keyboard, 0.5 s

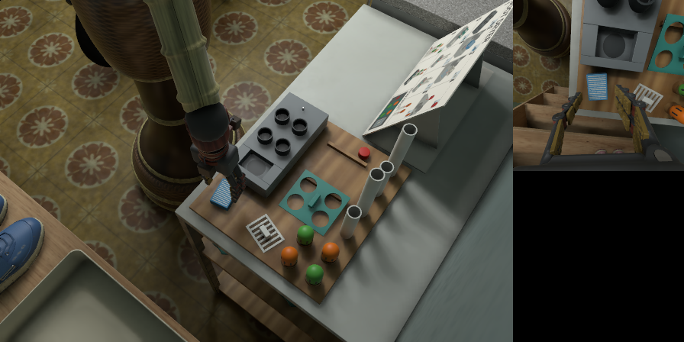R -114 982 487, 1 100 0, 89 -1 -47, 69. Camera 1067, -3 88 47, 100 3 0

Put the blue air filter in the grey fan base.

> f38 w1 q1 x22
